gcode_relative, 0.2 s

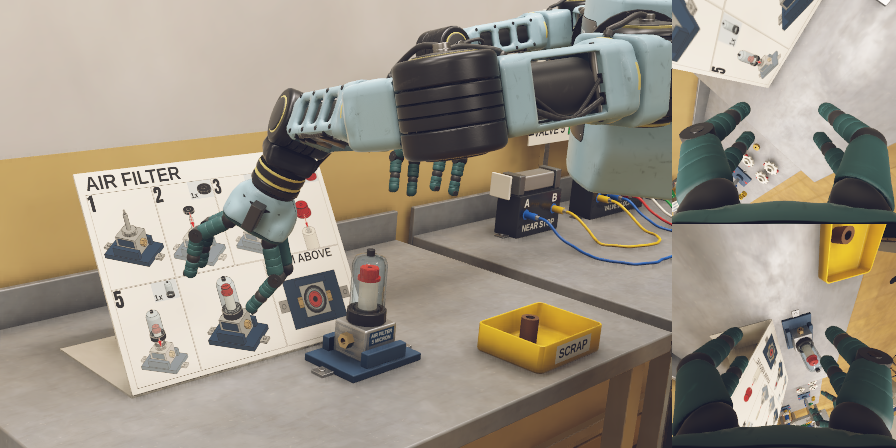R 329 -230 221, 3 36 -93, -69 68 24, 86, tips 18 -51 131, 19 51 131, -19 51 131, -19 -51 131. L 518 194 178, 40 -6 -92, -92 2 -40, 70, tips 19 44 131, 19 -43 131, -19 -42 131, -19 43 131. Base. Camera 191 1329 585, 17 -95 -27, -98 -19 6

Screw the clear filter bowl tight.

T1 G91 G1 X0.4 Y-0.1 Z0.1 A0.0 B0.0 C0.0 S85.7
T2 G91 G1 X0.3 Y0.2 Z-0.2 A0.0 B0.0 C0.0 S70.8
